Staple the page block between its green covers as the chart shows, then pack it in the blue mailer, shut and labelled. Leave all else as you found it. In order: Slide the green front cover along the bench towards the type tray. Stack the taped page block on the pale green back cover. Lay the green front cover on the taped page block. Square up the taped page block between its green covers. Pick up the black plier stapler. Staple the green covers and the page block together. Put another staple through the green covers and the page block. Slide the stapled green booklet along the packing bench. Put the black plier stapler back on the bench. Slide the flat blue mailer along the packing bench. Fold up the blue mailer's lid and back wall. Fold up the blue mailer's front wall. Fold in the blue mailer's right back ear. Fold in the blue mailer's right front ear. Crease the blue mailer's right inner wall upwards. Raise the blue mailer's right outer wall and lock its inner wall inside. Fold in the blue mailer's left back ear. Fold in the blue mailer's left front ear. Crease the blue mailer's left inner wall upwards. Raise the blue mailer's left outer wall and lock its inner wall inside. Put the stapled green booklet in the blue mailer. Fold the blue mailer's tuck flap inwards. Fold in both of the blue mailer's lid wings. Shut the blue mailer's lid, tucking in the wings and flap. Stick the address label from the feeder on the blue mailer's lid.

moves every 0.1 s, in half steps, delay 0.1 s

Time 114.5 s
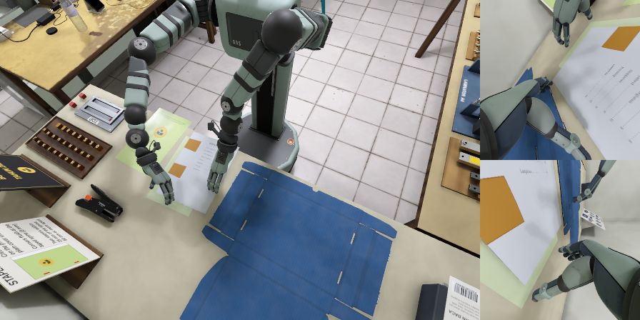C561 R417690327477583449585492448081t516491604i520588605m503589606r490590602e409628427 L469691342501600501547498588081t513531589i518390590m503390592r489389588e517585378

R484468556520522475500e458484539 L513450435502534498500
R484468558520520475500e462484539 L513448435502534498500
R483468560518522474500e464484543 L515446437503534496500
R486468559518522474500 L515448439503534496500
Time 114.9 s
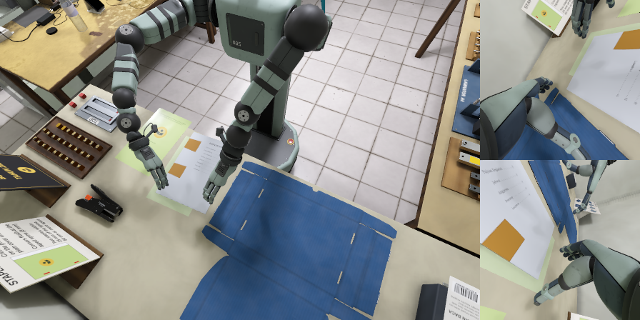C561 R413683339487592464573485434081t513490603i518589604m503589606r490590602e398622437 L472680328503600503568496573081t513531589i518390590m503389591r489389588e529582375

R486470559520522475500 L515450439502534498500
R484470558520520475500 L513450437502532498500
R484470558520520475500 L515450435502532498500
R484472558518522476500t500503502i500498501m500498500r500498500 L512452443502532498500
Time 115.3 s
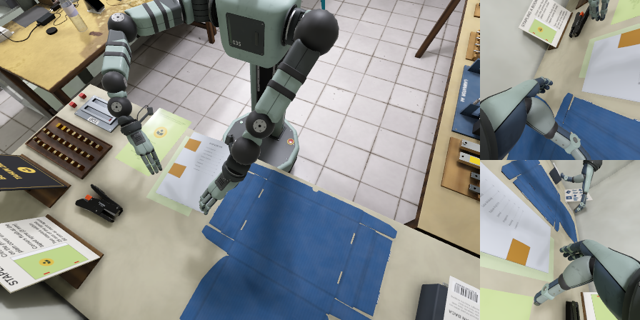C561 R410677352500598479558482421081t513490603i518589604m503589606r490590602e391619447 L474669314506600504584493554081t513531589i518390590m503389591r489389588e534583372

R485478561506526483500t500507501i500495501m500495499r500495500 L511470465502520498500
R489486565495530491500t500509501i500492501m500492500r500492500
R490490569492532497500t500510500i500491500m500490500r500490500
R490488567490532499500t500510500i500490500m500489500r500490500e478514584
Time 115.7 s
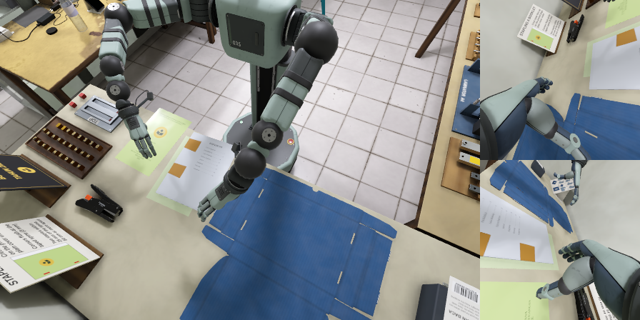C561 R407673365507598480539479410072t513498605i518582605m503583605r490583602e385618462 L476664307508600504590491543081t513531589i518390590m503389591r489389588e534587370

R491490565490532499500t500511500i500490500m500489500r500489500e485518581
R491492563490532499500t500511500i500490500m500489500r500489500
R491490563490532499500t500505500i500495500m500495500r500490500
R491490565492532497500t500504500i500495500m500495500r500496500
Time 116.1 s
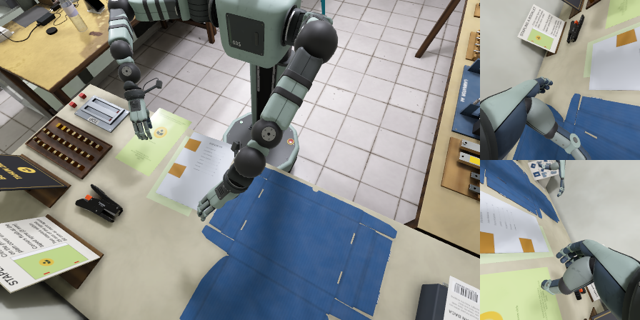C561 R404671379503596472515472405046t513511605i518569605m503569605r490569602e381621481 L476664308507600504589491544081t513531589i518390590m503389591r489389588e534588370

R491490565492530497500i500498500m500499500r500497500 L502498502
R493490562492528499500t500512498i499493499m500496499
R497494538494518499500t500501500i500498500m500498500
R500498512t500505500i500496500m500497500
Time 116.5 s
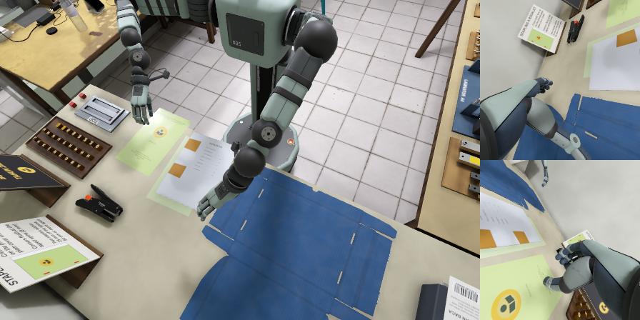C561 R402669392497594466493466406034t513518604i517564605m503565605r490565602e382622498 L475664308507600504589492544081t513531589i518390590m503389591r489389588e534588370

Rt500496501i500501501m500499501
Ri500501500
hold
hold
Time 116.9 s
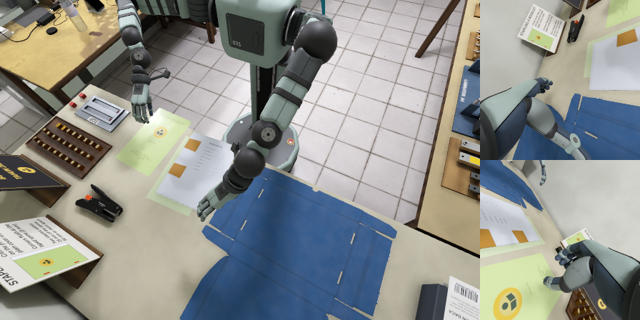C561 R402669392498594466493466406037t513515605i518564605m503564606r490565602e382622498 L475664307508600504589491544081t513531589i518390590m503389591r489389588e534588370

L503496505
R502496500
L504498503
R502498500
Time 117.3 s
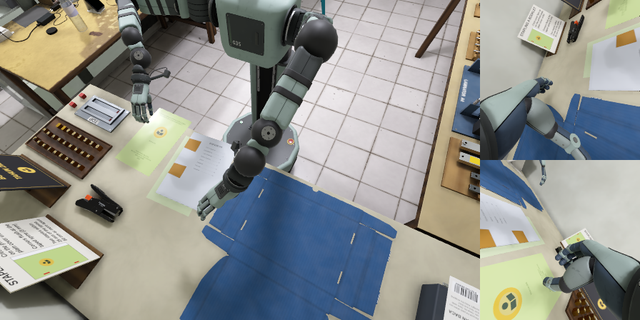C561 R402669392498594466493466406038t513515605i518565605m503564606r490565602e382622498 L476664308508600504589491544081t513531589i518390590m503389591r489389588e534587370

hold
hold
B496500500
B483500500
B468500500
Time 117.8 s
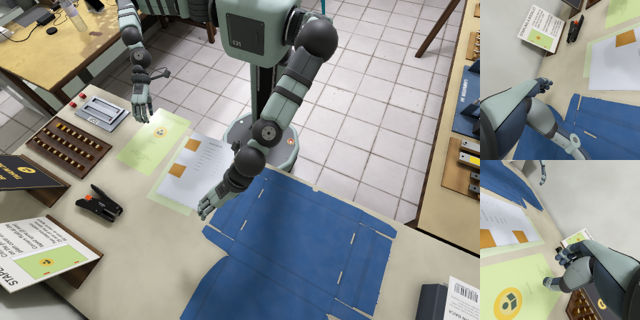C561 R402670393498594466493466406038t513515605i518565605m503564606r490565602e383622499 L476664308508600504589491544081t513531589i518390590m503389591r489389588e535587371

B457500499
L509490511 B454501499
B461501500
B475500500
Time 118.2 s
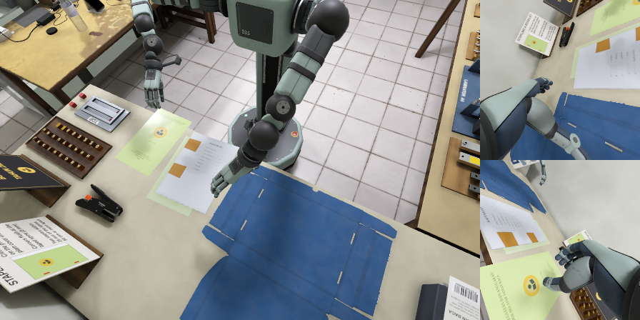C561 R412668410497594465493465407038t513515605i518565605m503564606r490565602e391622514 L486662326507600503590492544081t513531589i518390590m503389591r489389588e543586385

hold
hold
hold
hold
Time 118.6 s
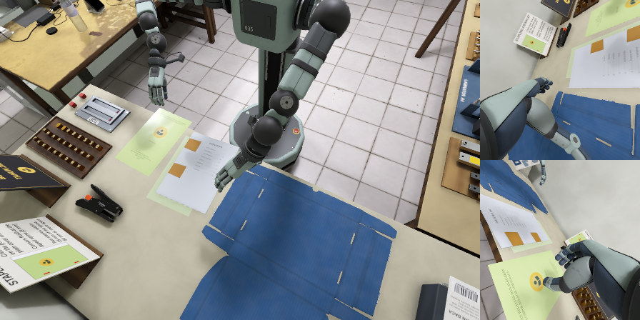C561 R413670412498594466493466406038t513514605i518565605m503564606r490565602e394622518 L486664327508600504590491544081t513531589i518390590m503389591r489389588e545588390

hold
hold
hold
hold
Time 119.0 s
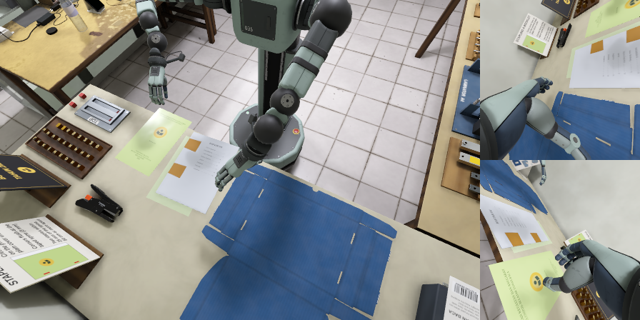C561 R413669413497594466493466406038t513514605i518565605m503564606r490565602e394622519 L487663328507600504590492544081t513531589i518390590m503389591r489389588e546587390

hold
hold
R505512511486500496500t500504499i500498500m500496499r500497500
R501524518471498494500t500506499i500495500m500494499r500495500
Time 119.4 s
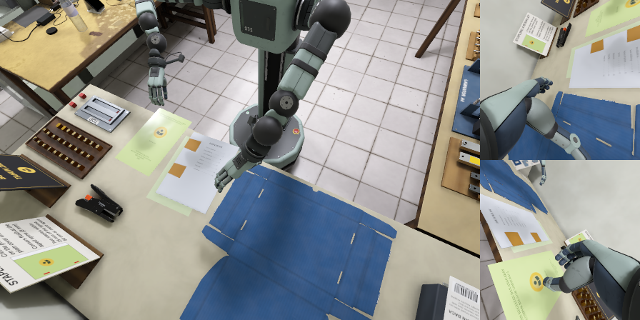C561 R413669412498594465493465407037t513515605i518565605m503564606r490565602e394622519 L487664328508600504590491544081t513531589i518390590m503389591r489389588e545587390

R497532524465498493500t500505500m500495500r500495500
R497530524465500491500t500499500i500500501m500501500
R497532522465500491500t500506499i500497499m500499499
R497532520465500493500t499500500i500498500m500499500
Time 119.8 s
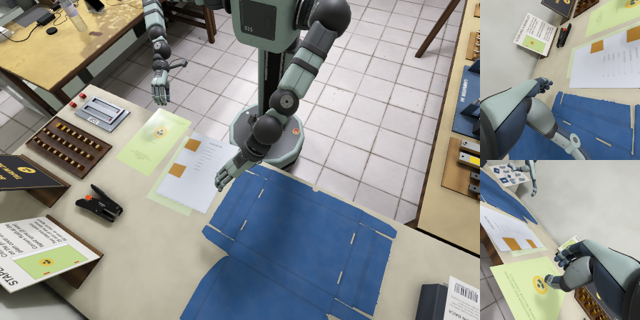C561 R413676416504582443491443418030t513519604i518561606m503560605r490560602e396627529 L487664328508600504590492544081t513531589i518390590m503389591r489389588e546587390

R497532520465500493500t500503500i500497499
R497532520465500491500t501508498i500494499m500497500
R497530520465500491500t500499500i500500501m500499500
R497530520465500493500i500501501m500501500
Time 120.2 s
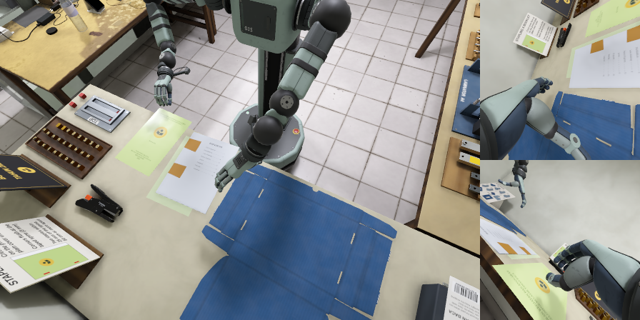C561 R412682420508564424488425435019t513525603i518556605m503558605r490559602e396632528 L487664328507600504590492544081t513531589i518390590m503389591r489389588e545587390

R497530520465500493500m500501500
R499532518465500493500i500501500
R499532518465500493500e516580456
R500530516467500493500e527584469
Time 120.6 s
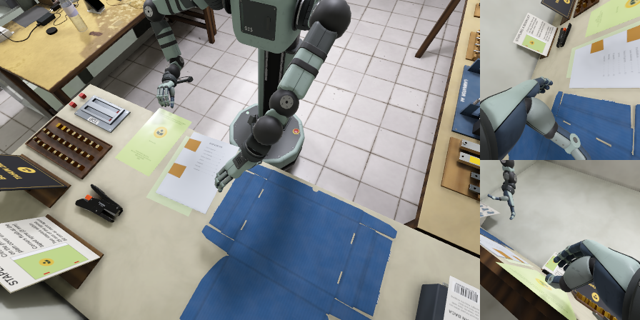C561 R411689424511543410484412456026t513520604i518558606m503558605r490559602e397644518 L487664328507600504590492544081t513531589i518390590m503389591r489389588e545587390

R501528510478500495500e527566484
R502528500e521544493
R503528496e517534496
R503526494e517530496
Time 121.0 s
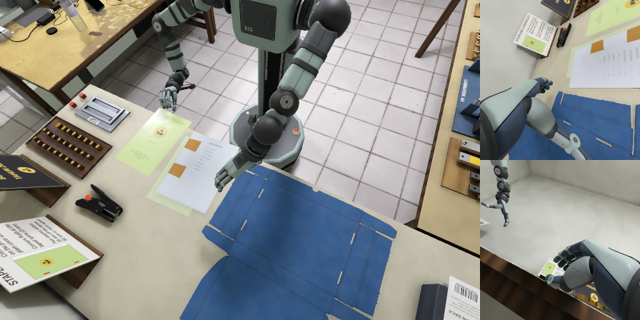C561 R411696425513530406481407468026t513520604i518559606m503558605r490559602e402660514 L487664328507600504590492544081t513531589i518390590m503389591r489389588e545587390

R504520482e515526494
R506514471e514524490
R507510465e514524488
R507508467e514522488
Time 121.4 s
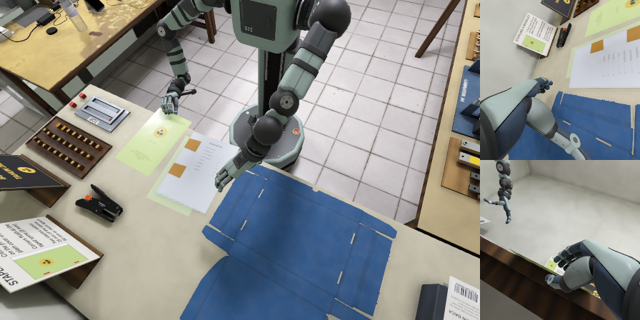C561 R412700419513531406481407467026t513520604i518559606m503558605r490559602e406665513 L487664328508600504590491544081t513531589i518390590m503389591r489389588e545587390

R505504480
hold
hold
hold
R502500500t500503500i500495499m500497500r500496500
